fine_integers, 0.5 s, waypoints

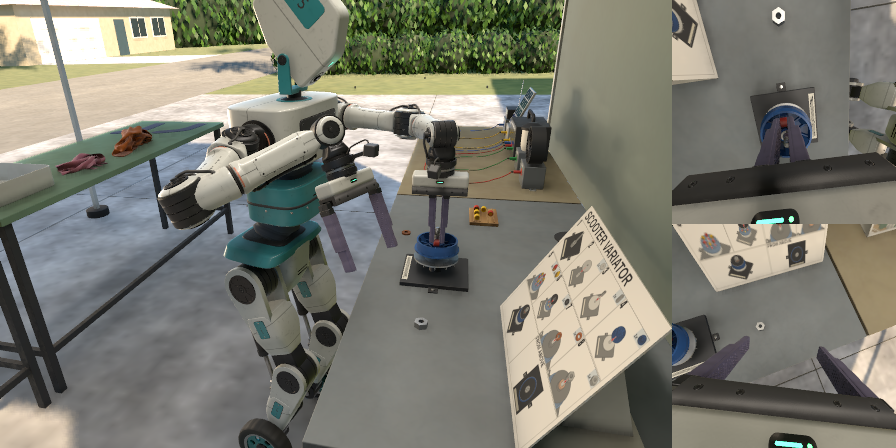R 449 -353 189, 41 -11 -91, -27 -96 0, 126. L 515 -85 122, 0 0 -100, -97 -22 0, 13. Base. Camera 781 -1136 625, -43 81 -40, 89 45 -3
44927,-35302,18941,29872,-4078,6618,12569,51514,-8511,12181,-24563,19578,-30,1286,0,0,0

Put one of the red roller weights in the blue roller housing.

44918,-35305,18942,29871,-4078,6619,12569,51472,-8368,11256,-24485,19686,-28,43,-1,1,1
